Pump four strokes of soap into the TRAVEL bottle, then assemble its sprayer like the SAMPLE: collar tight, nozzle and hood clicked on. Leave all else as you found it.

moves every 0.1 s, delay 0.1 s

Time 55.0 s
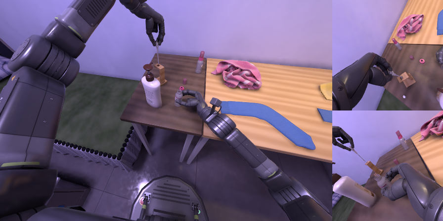C555 R513601341412526539540500592029t516524624i523567626m507567625r490543556l478542551e596613244 L488552380501600501419502441002t515463624i524442625m506448625r490459560l479460555e424535311

L517490458502500498500e476500492
L525501456501500498500t501496499i499503500
L528507456500500498500m500501500r500499499
L529509458500500498500t501495498i499504499m500502499l500500499
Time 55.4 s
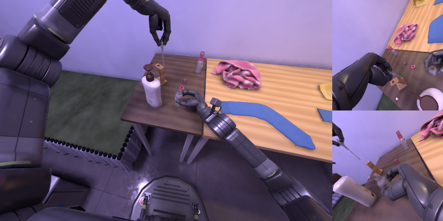C554 R514601341412526539540499592029t516524624i523567626m507567625r490543556l478542551e596613244 L496551365503600504420505441002t515463624i524442625m506448625r490459560l479460555e416536309

L529509458501500498500t502494498i499505498r500499498l500499498
L527510460501500498500r499499498
L525512464r499499497l500499498e502501501
L518514474500500499500t502494498i499505498
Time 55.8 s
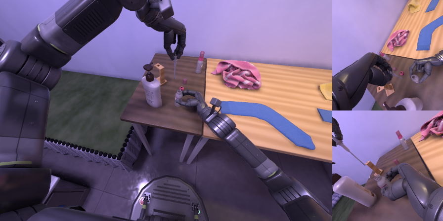C554 R513601341412526539540500592029t516524624i523567626m507567625r490543556l478542551e596614244 L508556347506600505420508441001t515462624i524442625m506450624r490458558l478459553e416538310

L509517486t502495499i499505499
L503514495t501496499i499504499
L500506499t501499500m500499501r500500501l501501501
Lr500501502l501501502
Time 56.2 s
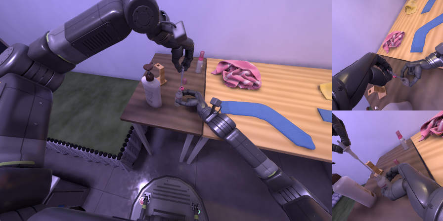C554 R513601341412526539540500592029t516524624i523567626m507567625r490543556l478542551e596613244 L512562342507600505420509441001t515462624i523442626m506450624r490457557l478459552e416540310

Li500503499r500501503
L500499499t502497499l500500502
hold
hold
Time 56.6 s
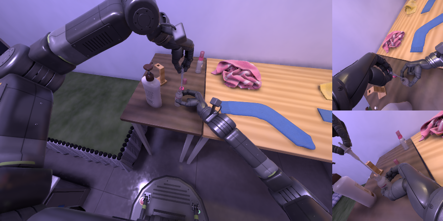C554 R513601341412526539540500592029t516524624i523567626m507567625r490543556l478542551e596613244 L512562342507600505420509441002t515463624i524443625m506449625r490458560l478459554e416540310

hold
hold
hold
L499502498502501502500
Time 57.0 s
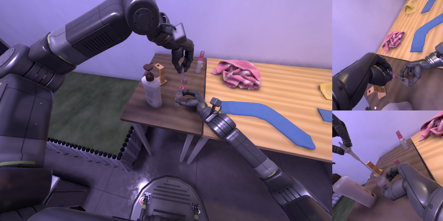C554 R513601341412526539540500592029t516524624i523567626m507567625r490543556l478542551e596613244 L512562342507600505420509441002t515463624i524442625m506449625r490458560l478459555e416540310

L499505497504500504500
L499512497503500504500
L499520498
L499527499
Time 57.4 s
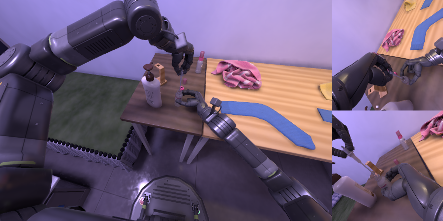C554 R513601341412526539540500592029t516524624i523567626m507567625r490543556l478542551e596613244 L512568341502600509419507441002t515463624i524442625m506449625r490458560l478459555e416541310

L499530500
L499529500
L499524499
L500518499e497507499
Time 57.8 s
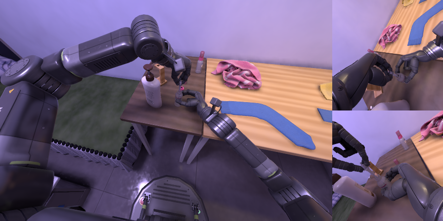C554 R513601341412526539540500592029t516524624i523567626m507567625r490543556l478542551e596613244 L511579341502600509419507441002t515463624i524442625m506449625r490458560l478459555e414548310

Rt501530490i499482494m499486494 L500514499
L500510499
L499509499
L499505499
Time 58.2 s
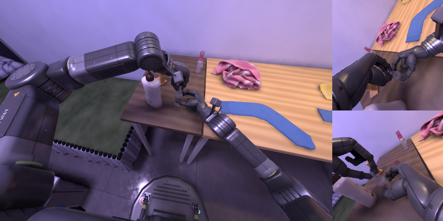C554 R513601341412526539540500592028t516523624i525567626m506567625r490543556l478542551e596613244 L511585341502600509419507441002t515463624i524442625m506449625r490458560l478459555e413551310

hold
Li499504499
Lt501496499m500501499
Lt501495499i499505498r500500499l501500499
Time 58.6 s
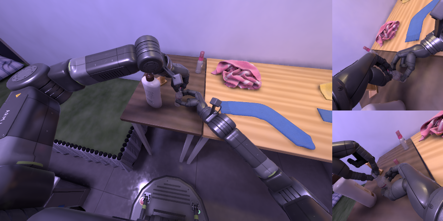C554 R513601341412526539540500592028t516523624i525567626m506567625r490543556l478542551e596613244 L511586341502600509419507441002t515463624i524443625m506449624r490458560l478459555e413551310

Lt502494499m500502499
Lt502493498i499506498r500499498l500500498
Lt502493498r500499498l500499498
Lr500499498
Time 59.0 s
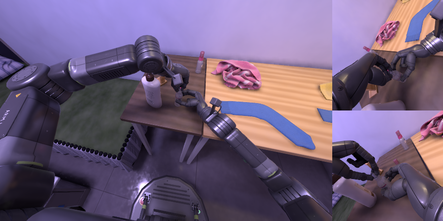C554 R513601341412526539540500592028t516523624i525567626m506567625r490543556l478542551e596613244 L511586341502600509419507441000t515462624i524443625m506451624r490458558l478459553e413551310

Lr500499498l500499499
hold
Lt501495499i499505499
Lt500498500i500502500r500501500
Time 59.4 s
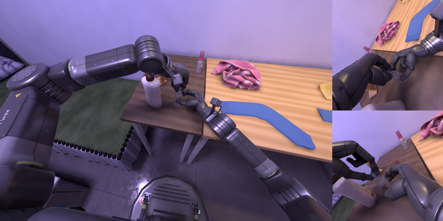C554 R513601341412526539540500592028t516523624i525567626m506567625r490543556l478542551e596613244 L511586341502600509419507441000t515462624i524442625m506451624r490457556l478458552e413551310

L500499500t500501500i500499500m500499500r500501501
Lt500501500i500498500m500498500r500500501
L500497499t500502499i500498499m500497500
Rt502530490m499487495 L500488499t500503500i500497500m500497500
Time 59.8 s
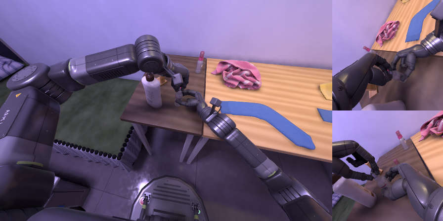C554 R513601341412526539540500592028t516523624i525567626m506567625r490543556l478542551e596613244 L511586341502600509419507441003t515463624i524441626m506449624r490457557l478458552e413551310

L500479500500499499500t500506500i500495500m500492501r500501501l500501501
R500499499 L500477502501494498500t500511500i500490500m500484501r500502503l501502503
L499481505502488496500t500516500i500486500m500480501r500501503l501503504
L498488507502484495500t500511500i499490500m500485501l501501505
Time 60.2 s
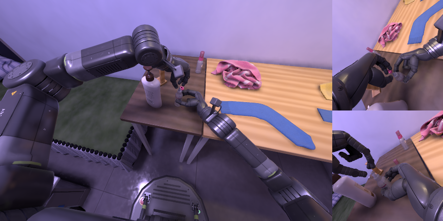C554 R513601341412526539540500592028t516523624i525567626m506567625r490543556l478542551e596613244 L511578342504599510423509436021t515471624i524433625m506437624r490459559l478460554e414547310

L497495508502483495500r500502504
L498498508502483495500t500502500l500500504
L498499507503482495500m500499500r500501503l500500502e504499501
L498499507503482495500r500500502
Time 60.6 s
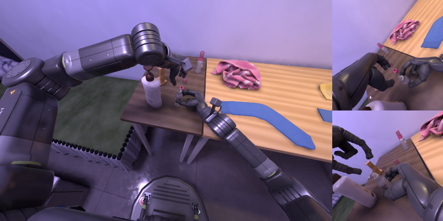C554 R513601341412526539540500592028t516523624i525567626m506567625r490543556l478542551e596613244 L510576346509599514443517419039t515480624i523425626m506426625r490461564l478461559e415547310

L498498507502483495500
L497500508502483495500r500499502
L498500508502482495500
L499501507502482495500
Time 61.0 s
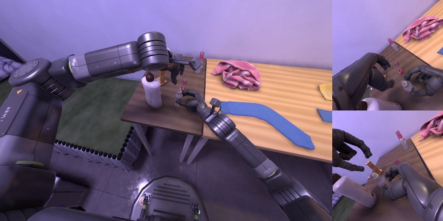C554 R513601341412526539540500592028t516523624i525567626m506567625r490543556l478542551e596614244 L510577351512597521472524407040t515481624i523425626m506426625r490460566l478461559e418549311

L499502508502482496500
Rt503530490i496482494 L500503509501483497500
L501504509499483497500e518500505
L502505509499482497500e521499505
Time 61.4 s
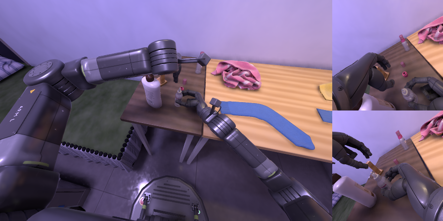C554 R513601341412526539540500592028t516523624i524567626m506567625r490543556l478542551e596613244 L509578355512596525499525403040t515481624i523425626m506426625r490460566l478461559e425550313

L503506509498482498500
L505509509497482498500
L506512509495482499500
L507514510493483500500
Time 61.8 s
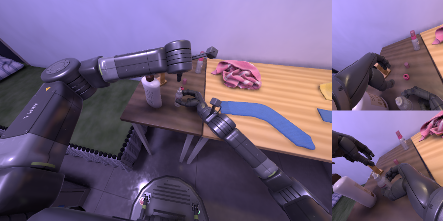C554 R513601341412526539540499592028t516523624i524567626m506567625r490543556l478542551e596613244 L511582359508597524523521405040t515481624i523425626m506426625r490460566l478461559e436551315

L508516510492484501500
L510518510491485502500
L511520510490486502500
L510523510490486501500
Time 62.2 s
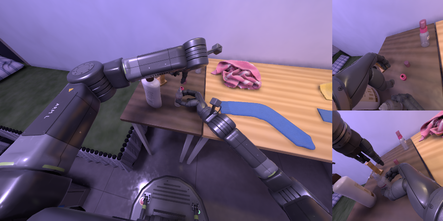C554 R513601341412526539540499592028t516523624i524567626m506567625r490543556l478542551e596613244 L515590363502599512545510411040t515481624i523425626m506426625r490460566l478461559e451554314

L509526509491486501500
L505526506494491501500e524507495
L501522502
L499513500500499500500
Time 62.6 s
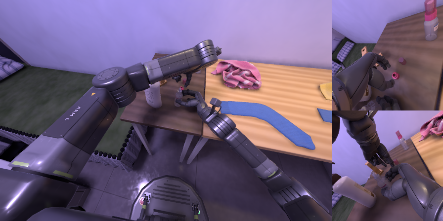C554 R513601341412526539540499592028t516523624i524567626m506567625r490543556l478542551e595613244 L518602366499600500559500419040t515481624i523425626m506426625r490460566l478461559e461558312

hold
hold
hold
hold
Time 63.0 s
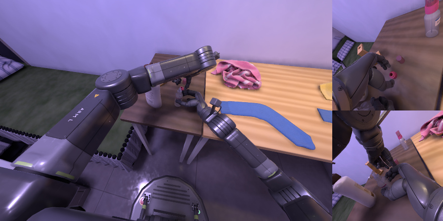C554 R513601341412526539540499592028t516523624i524567626m506567625r490543556l478542551e596613244 L518603366499600500559501420040t515481624i523425626m506426625r490460566l478461559e461558312

hold
L498498500
hold
hold
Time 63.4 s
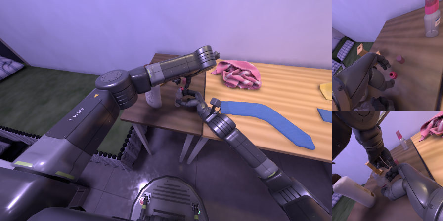C554 R513601341412526539540499592028t516523624i524567626m506567625r490543556l478542551e596613244 L518603366499600500559501420040t515481624i523425626m506426625r490460566l478461559e461558312

hold
L498505498
L498512498
L498515498
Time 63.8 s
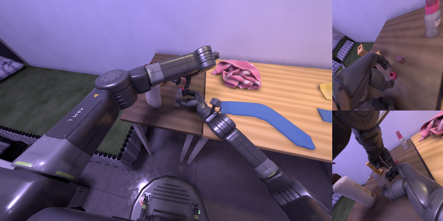C554 R513601341412526539540499592028t516523624i524567626m506567625r490543556l478542551e596613244 L518606366499600500559501420040t515481624i523425626m506426625r490460566l478461559e461560312

Rt501530490i497481493 L499512499
L499507499
hold
hold
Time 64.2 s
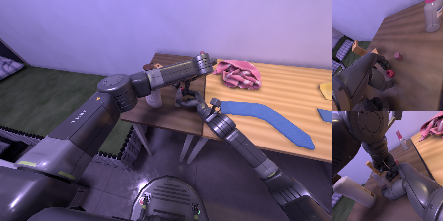C554 R513601341412526539540499592028t516523624i524567625m506567625r490543556l478542551e596613244 L518610366499600500559501419040t515481624i523425626m506426625r490460566l478461559e461562312

hold
hold
hold
hold
